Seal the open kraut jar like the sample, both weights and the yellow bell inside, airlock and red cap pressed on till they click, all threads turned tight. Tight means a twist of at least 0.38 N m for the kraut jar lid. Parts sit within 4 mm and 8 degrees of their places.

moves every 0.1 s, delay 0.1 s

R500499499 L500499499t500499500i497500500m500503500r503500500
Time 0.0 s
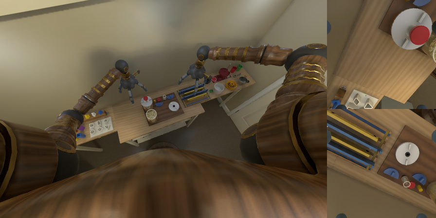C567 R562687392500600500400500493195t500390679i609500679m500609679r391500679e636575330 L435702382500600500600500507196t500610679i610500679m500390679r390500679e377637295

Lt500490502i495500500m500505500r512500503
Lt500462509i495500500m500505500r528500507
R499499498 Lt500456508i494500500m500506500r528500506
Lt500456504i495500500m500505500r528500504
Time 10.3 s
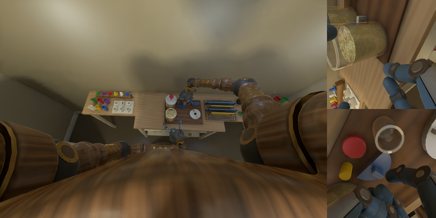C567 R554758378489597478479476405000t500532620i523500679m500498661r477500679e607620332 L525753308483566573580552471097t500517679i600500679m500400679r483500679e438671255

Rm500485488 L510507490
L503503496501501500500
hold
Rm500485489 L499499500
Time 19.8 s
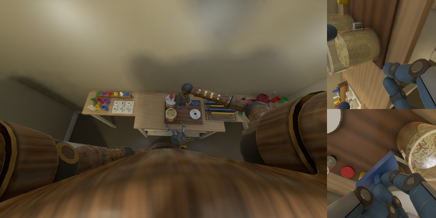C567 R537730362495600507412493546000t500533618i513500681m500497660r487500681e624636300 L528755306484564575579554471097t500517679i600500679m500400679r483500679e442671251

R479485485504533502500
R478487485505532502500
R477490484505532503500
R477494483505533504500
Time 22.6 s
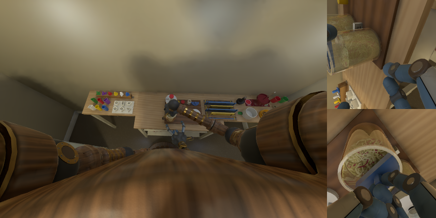C567 R519739350501597526494474596000t500533618i513500681m500496660r487500681e604659275 L528754306484564575579554471097t500517679i600500679m500400679r483500679e443671251

R499505499
R500504499
R500504499
R499505499
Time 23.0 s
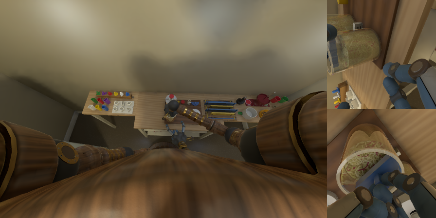C567 R519741350501597526494474596000t500533618i513500681m500496660r487500681e604659275 L528754306484564575579554471097t500517679i600500679m500400679r483500679e443671251

R499505498
R499503498
R499501499
hold
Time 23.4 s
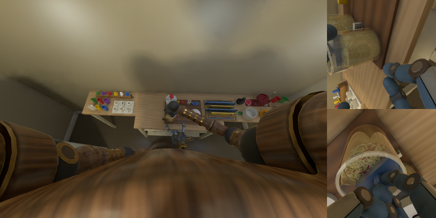C567 R519743350501597526494474596000t500533618i513500681m500496660r487500681e603660274 L528754306484564575579554471097t500517679i600500679m500400679r483500679e443671251

hold
Ri492500496r507500496
Ri505500500r495500500
Ri507500501r493500501
Ri508500500r493500500
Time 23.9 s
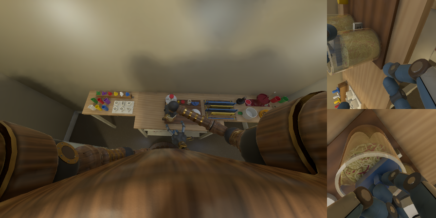C567 R519743350501597526494474596000t500533618i517500681m500496660r484500681e603660274 L528754306484564575579554471097t500517679i600500679m500400679r483500679e443671251

Ri504500500r496500500
Ri500500499r500500499
R499500499i499500500r502500499
Ri497500501r503500500
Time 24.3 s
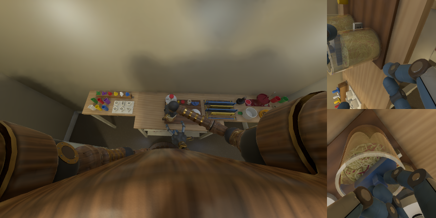C567 R519743350501597526494474596000t500533618i518500680m500496660r481500680e603660275 L528754306484564575579554471097t500517679i600500679m500400679r483500679e443671251

Ri497500501
Ri497500501
Ri499500500
Ri501500500
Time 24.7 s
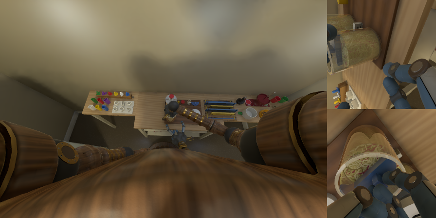C567 R519743350501597526494474596000t500533618i515500681m500496660r483500681e603660274 L528754306484564575579554471097t500517679i600500679m500400679r483500679e443671251

Ri502500499
R499497499
R499494499i502500499r499500499
R499489499i502500499r498500499
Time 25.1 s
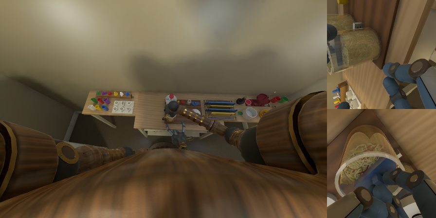C567 R519742350501597526494474596000t500533618i517500680m500496660r483500680e603659275 L528754306484564575579554471097t500517679i600500679m500400679r483500679e443671251

R499483499
R506483502i502500499r498500499
R518489510499500500500i502500500
R531495518496501501500r499500500e514493500
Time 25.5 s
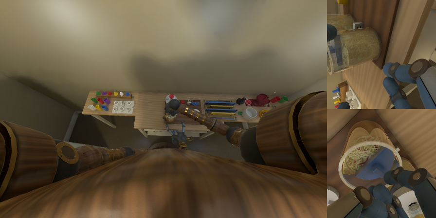C567 R523736353501597525494475597000t500533618i519500679m500496660r481500679e607658275 L528754306484564575579554471097t500517679i600500679m500400679r483500679e443671251

R544498524493502503500r499500500
R551500528490502504500
R553502530489502504500
R554505530488502504500
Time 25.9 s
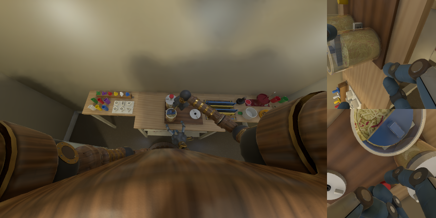C567 R544737364496599512498488599000t500533618i520500679m500496660r481500679e614653278 L528754306484564575579554471097t500517679i600500679m500400679r483500679e442671251

R554507529488503503500
R554509529489503503500
R554511529489502503500
R552514527490502503500e503482536
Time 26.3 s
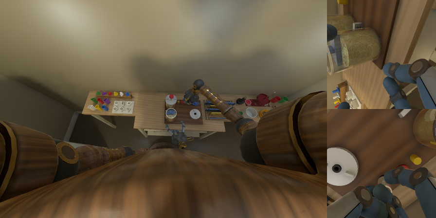C567 R568741376490599493502507600000t500533618i520500679m500496660r481500679e617647289 L528754306484564575579554470097t500517679i600500679m500400679r483500679e442671251

R548518525491502503500e499482538
R542520522493502502500e493485536
R534522517e490490529
R526522512
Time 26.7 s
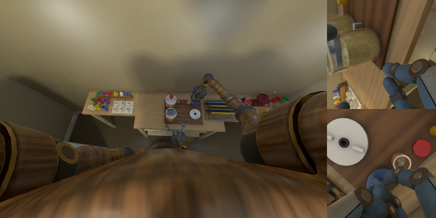C567 R587751386486597482504518598000t500533618i520500679m500496660r481500679e615640303 L528754306484564575579554470097t500517679i600500679m500400679r483500679e442671251

R514521505
R505517500
R501509498
hold
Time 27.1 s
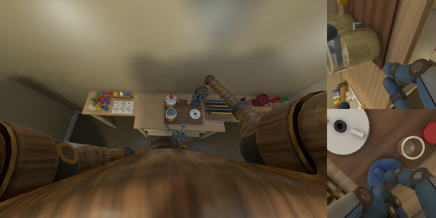C567 R591758387486598483504518598000t500533618i520500679m500496660r481500679e611641307 L528754306484564575579554471097t500517679i600500679m500400679r483500679e442671251

R499499499
hold
R499502498
R498510498
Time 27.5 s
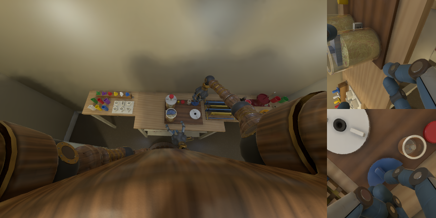C567 R591759387487598483504517598000t500533618i520500679m500496660r481500679e611641307 L528754306484564575579554471097t500517679i600500679m500400679r483500679e442671251

R497516498
R497518497
R498517498
R499513498
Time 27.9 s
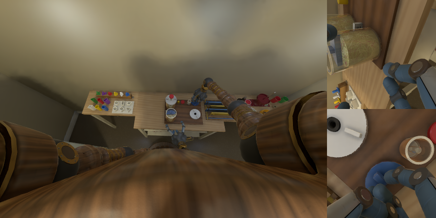C567 R590767387487598483504518598000t500533618i520500679m500496660r481500679e605642310 L528754306484564575579554471097t500517679i600500679m500400679r483500679e442671251

R500508499
R500503498
hold
hold
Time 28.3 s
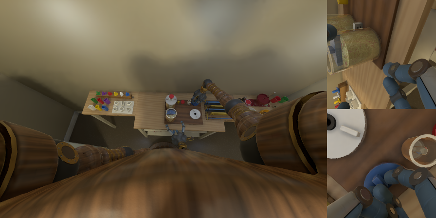C567 R591769387487598483504517598000t500533618i520500679m500496660r481500679e603642311 L528754306484564575579554471097t500517679i600500679m500400679r483500679e442671251

Rr498500501
Ri487500497r504500500
Rr512500498
Ri488500497
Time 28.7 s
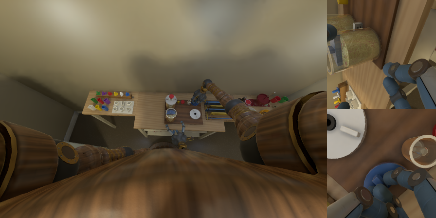C567 R591769387487598484504517598000t500533618i513500678m500496660r484500679e603642311 L528754306484564575579554471097t500517679i600500679m500400679r483500679e442671251

R499499499i486500495
Ri484500494
Ri484500493
hold
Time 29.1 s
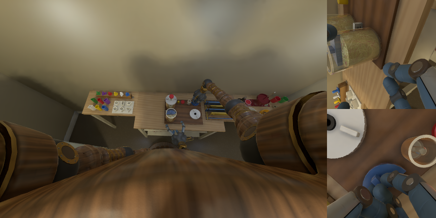C567 R590769387487598484504517598000t500533618i511500680m500496660r484499681e604642312 L528754306484564575579554471097t500517679i600500679m500400679r483500679e442671251

Rr509501496
hold
hold
R500490495
R501479491e520500484
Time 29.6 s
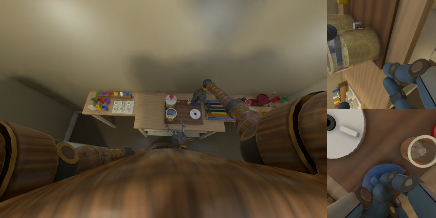C567 R591767386487598484504517598000t500533618i510500680m500496660r483500682e605642310 L528755306484564575579554470097t500517679i600500679m500400679r483500679e442671250

R502473482e528501474
R503470474500499499500e530502468
R497468469e529500467
R485466464499498498500e524500467
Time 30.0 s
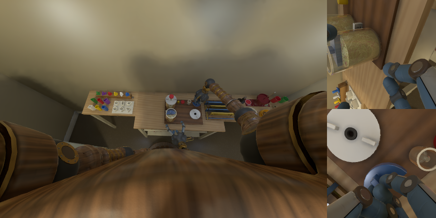C567 R591755377489598485504516599000t500533618i509500679m500496660r482500682e618643294 L528754306484564575579554471097t500517679i600500679m500400679r483500679e442671251

R472466463e515503470
R460469468498498498500e506505479
R452472473498498498500e499505490
R446474476499497498500e493506497
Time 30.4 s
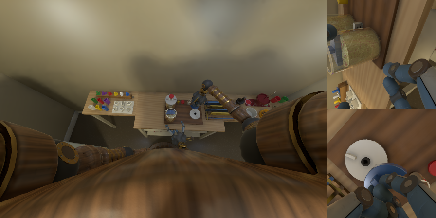C567 R575742364492598484501516599000t500533618i509500679m500496660r482500682e622645284 L528754306484564575579554471097t500517679i600500679m500400679r483500679e442671251

R445475477499497498500e494502505
R445476477499498498500e493501512
R446476478499498498500e488504512
R446477478499498498500e482507512
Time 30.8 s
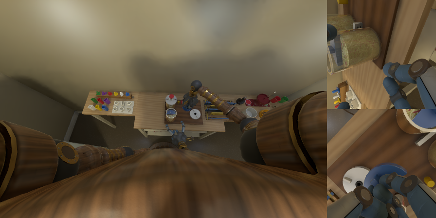C567 R554732355496599484499516599000t500533618i509500679m500496660r482500682e621646285 L528754306484564575579554471097t500517679i600500679m500400679r483500679e442671251

R446479478499498498500e478509512
R446484478499498499500e475510513
R450492480499498499500
R457503483500498499500
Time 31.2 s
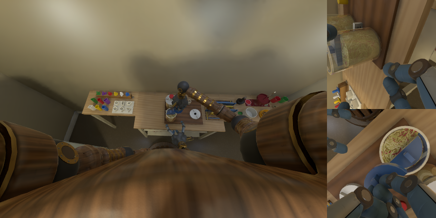C567 R529725346500598483496517598000t500533618i509500679m500496660r482500682e609651291 L528754306484564575579554471097t500517679i600500679m500400679r483500679e442671251

R467511487500499499500
R478515491
R488513495
R495506497
